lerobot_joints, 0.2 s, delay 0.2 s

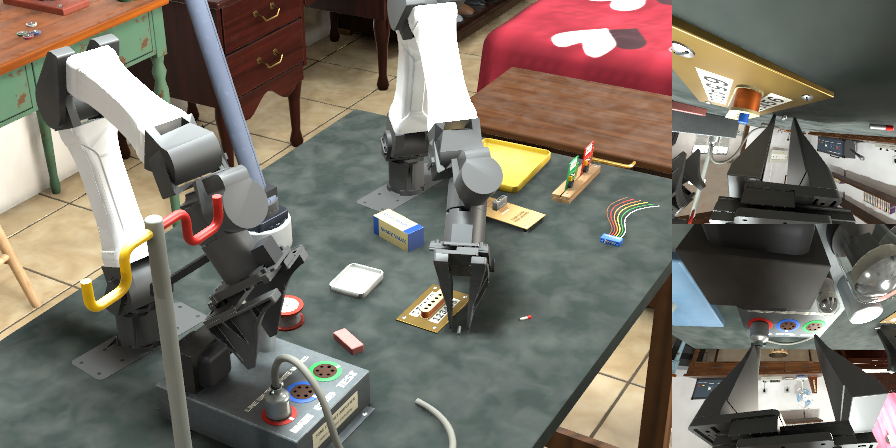R joints -7 -22 126 46 76 -30, 324 -314 117, 51 18 -84, -43 90 -7, 75. L joints 37 16 124 -7 74 -15, 394 7 13, 39 -64 -66, 85 52 0, 22. Camera 1175 -1067 908, -60 64 -48, 74 67 -4
{"right_j1.pos": -7.1, "right_j2.pos": -21.6, "right_j3.pos": 125.9, "right_j4.pos": 45.8, "right_j5.pos": 76.2, "right_j6.pos": -30.2, "right_grip.pos": 100, "left_j1.pos": 36.5, "left_j2.pos": 16.3, "left_j3.pos": 123.6, "left_j4.pos": -6.5, "left_j5.pos": 73.7, "left_j6.pos": -15.3, "left_grip.pos": 29}

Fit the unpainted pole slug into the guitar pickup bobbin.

{"right_j1.pos": -7.1, "right_j2.pos": -21.6, "right_j3.pos": 125.9, "right_j4.pos": 45.8, "right_j5.pos": 76.2, "right_j6.pos": -30.2, "right_grip.pos": 100, "left_j1.pos": 36.6, "left_j2.pos": 16.3, "left_j3.pos": 123.9, "left_j4.pos": -7.2, "left_j5.pos": 73.4, "left_j6.pos": -15.2, "left_grip.pos": 0}
